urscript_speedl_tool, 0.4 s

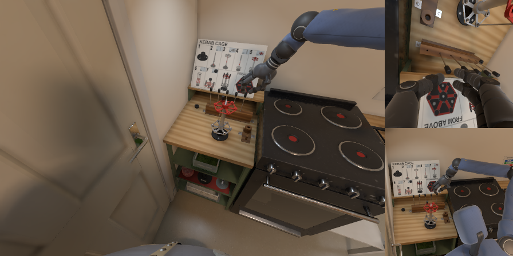R 314 443 736, -28 91 30, -95 -32 8, 19, tips 0 -21 176, 15 20 178, -15 20 178. Base. Camera 655, 0 71 70, 100 0 0

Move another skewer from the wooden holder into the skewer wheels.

speedl(in_tool([0.012, -0.015, 0.044, 0.00, 0.00, 0.00]), a=5)
rq_move(246)
set_thumb([0.000, 0.009, 0.000])
set_index([0.000, -0.011, 0.000])
set_middle([0.000, -0.013, 0.000])
set_base([0.000, 0.000, 0.000])
